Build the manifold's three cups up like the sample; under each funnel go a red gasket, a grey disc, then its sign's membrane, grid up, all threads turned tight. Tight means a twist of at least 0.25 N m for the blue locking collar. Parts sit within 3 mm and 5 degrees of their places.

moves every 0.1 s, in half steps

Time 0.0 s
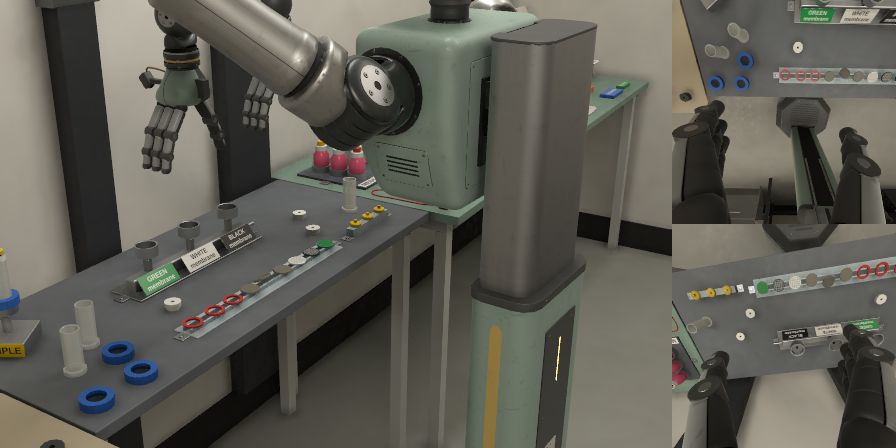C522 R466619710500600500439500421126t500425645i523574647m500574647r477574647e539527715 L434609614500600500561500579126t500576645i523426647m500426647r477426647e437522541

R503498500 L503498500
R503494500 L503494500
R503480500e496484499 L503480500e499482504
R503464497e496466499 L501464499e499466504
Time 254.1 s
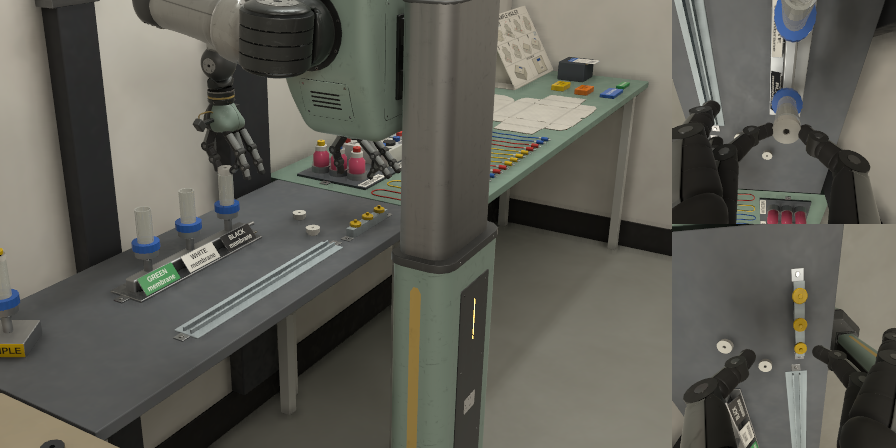C522 R510665751502600498583498445066t500457645i523603629m500541646r477602629e570558768 L436650721502600499417502556025t500525644i523422645m500483646r477419644e419551655

hold
L501514496t500473488m500541476r500500499
L501520496t500471487m500542474
L501522496m500543473
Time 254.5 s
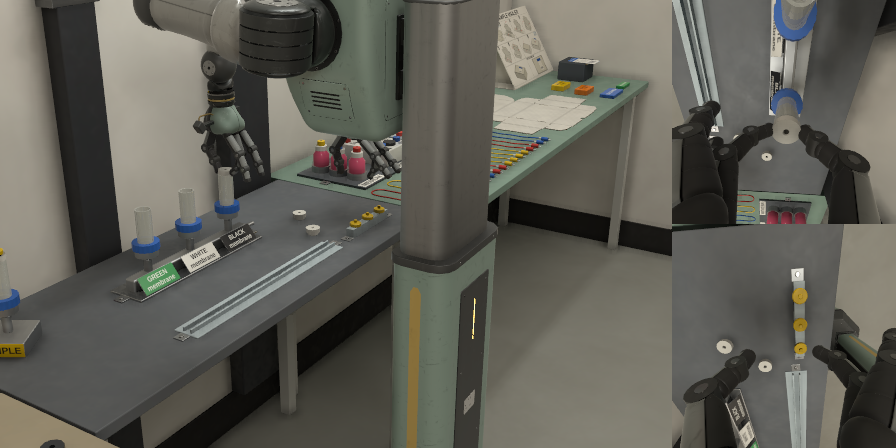C522 R510665751502600498583498445066t500457645i523603629m500541646r477602629e570558768 L436652721502600499417502556024t500524644i523422645m500483646r477420644e419552655

L501522496r500503501
L501524496
L501526496
hold
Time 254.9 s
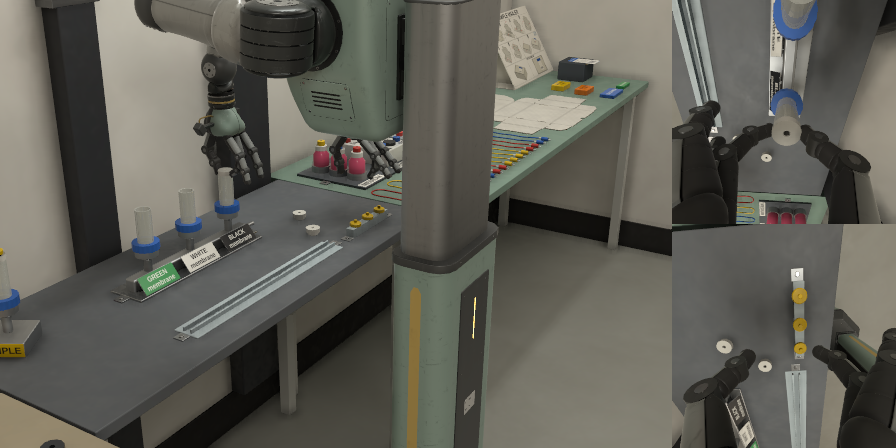C522 R510665751502600499583498445066t500457645i523603629m500541646r477602629e570558768 L436653721502600499417502556024t500524644i523422645m500483645r477422645e420552655

L501522496
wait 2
Rt500497500m500504501 L501508496t500485495m500524490
Rt500493500m500507501 L501498496t500501500m500501500
Rt500490500m500510500 L501496496m500500501
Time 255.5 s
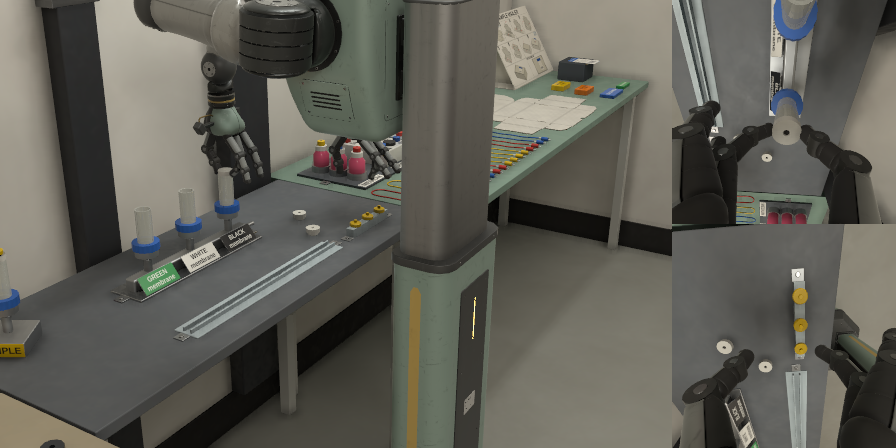C522 R509665751502600498583497445074t500454645i523603629m500545647r477602629e570558768 L436652721502600499417503556027t500526644i523422645m500482646r477422645e419552655

R500496497500498500500t500489500m500510500 Lm500501500
R497498494500486500500 Lt500500499m500501500
R494500491500472500500 L501496496t500501500i500498499m500500499r500498499
R492504491500468500500 L500482497t500504500i500495498m500495499r500495498
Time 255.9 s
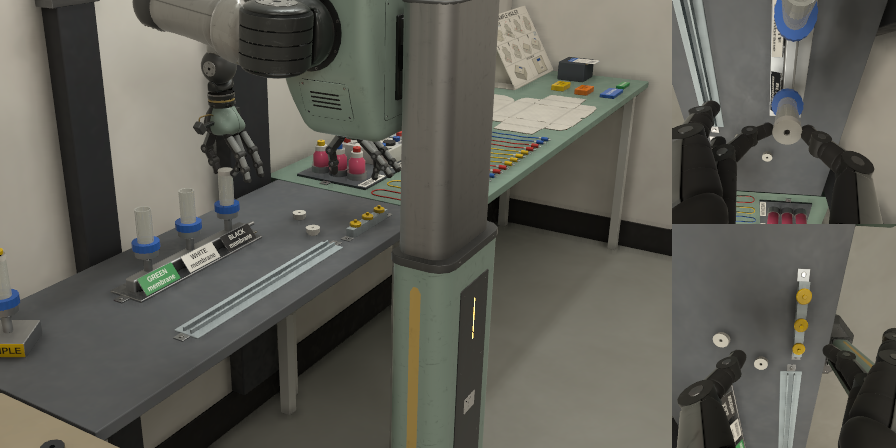C522 R508665750502600498590497457090t500445645i523603629m500553647r477602629e569558768 L436652721502600499417503556030t500528644i523422644m500481646r477422645e419552655

R487506490500466500500 L499468493t500510501i500486493m500486500r500486492
R486508488501466501500 L495464472t500514501i500485492m500483501r500483490
R482510487501466501500 L488468447t500514501i500487491m500484501r500484490
R482510484500466500500 L482478423t500511500i500488491m500489500r500488491
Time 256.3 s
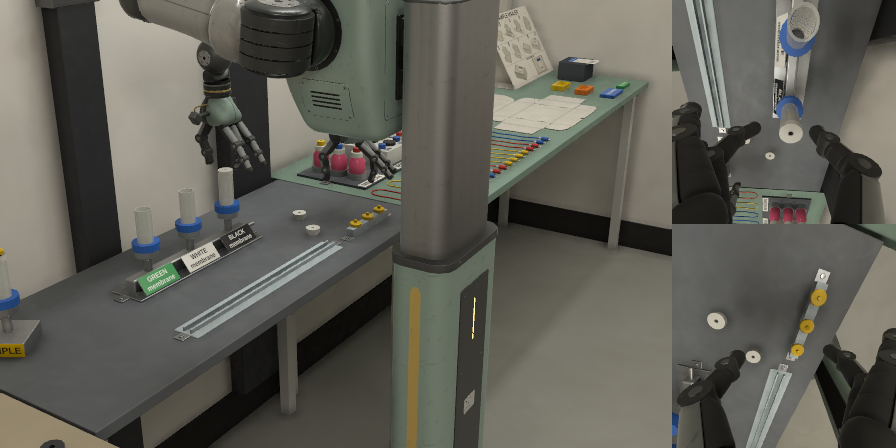C522 R505667748502600499598498482091t500445645i523603629m500554647r477602629e564559770 L434644714502600499417502556059t500541645i523406636m500464646r477403634e414547650

R482510487500466500500 L476490403t500506500i500491493m500494500r500493494e442486434
R482510487500466500500e470508507 L474498398t500502500r500496496e442488425
R483510486500466500500 L475502399499498499500t500499500i500497497e448492423
R485512487500468500500 L476504401m500499500r500498499
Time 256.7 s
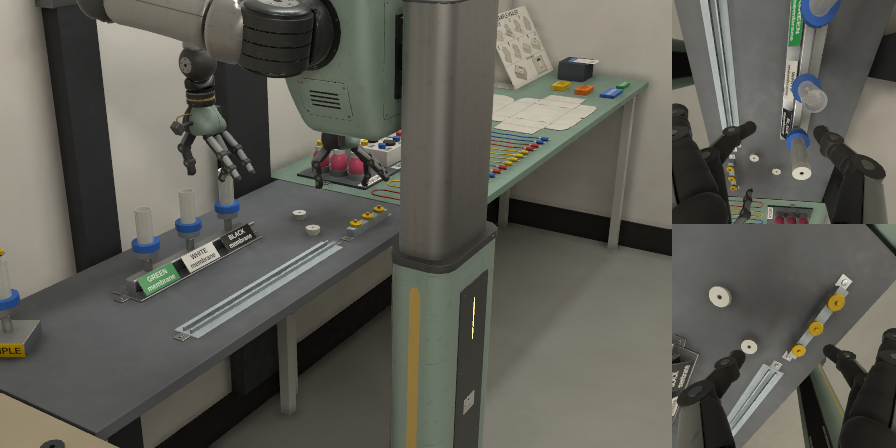C522 R501670746503600500600497508091t500445645i523603629m500554647r477602629e557560772 L428644692502600499417502555066t500544645i523399630m500460646r477398630e401544633

R483510488501468501500 L476504401
R485512487501466501500 L475508399
R485512487500466500500 L475510399
R482510487500466500500 L475508399
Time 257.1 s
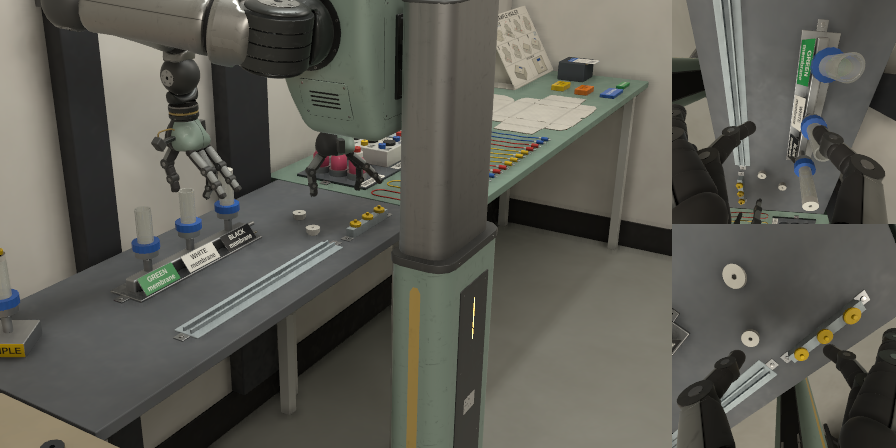C522 R497673744503600500594498534091t500445645i523603629m500554647r477602629e551561773 L423646670502600499417502556066t500543645i523398629m500459646r477397629e392545613

R482510487500466500500 L475508399
R483512488500466500500 L475510399e485500409
R483512488501466501500 L476512401e489500405
R485512487501466501500 L475512399e495506399
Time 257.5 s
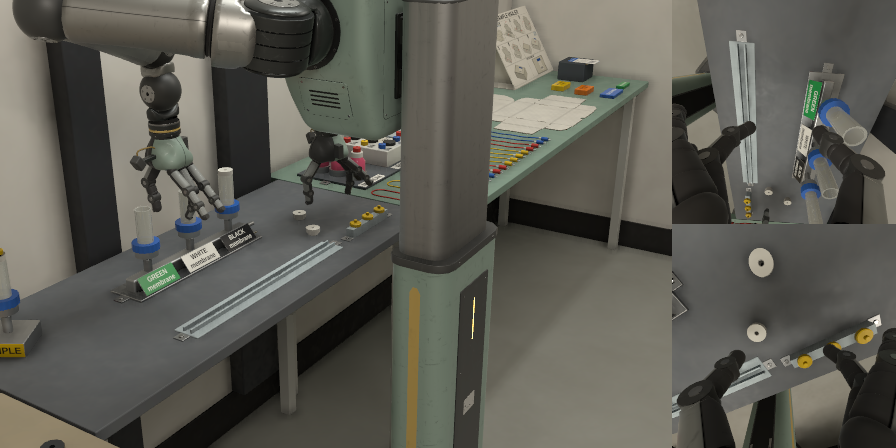C522 R493676741502600501582498557091t500445645i523603629m500554647r477602629e544562773 L417649648502600499417502556066t500543645i523398629m500459646r477397629e388545592

R485512487500470500500 L475512402e502512398
R483512488500482500500 L475514399e509510394
R483512488 L475514399
R483512488 L475516399
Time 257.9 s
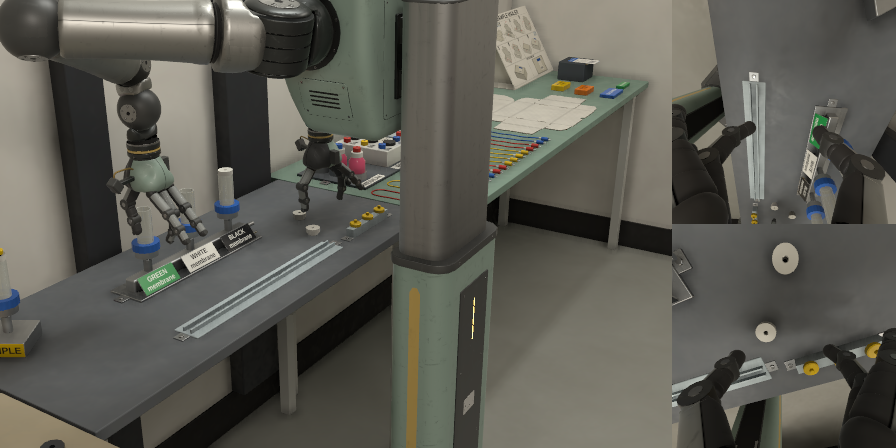C522 R489679739502600501575498566091t500445645i523603629m500554647r477602629e538564773 L411652626502600499417502556066t500543645i523398629m500459646r477397629e391548567

R485512490 L475518402
R486514488 L476518403
R487516490e469506497 L476518403
R486514491 L478522405
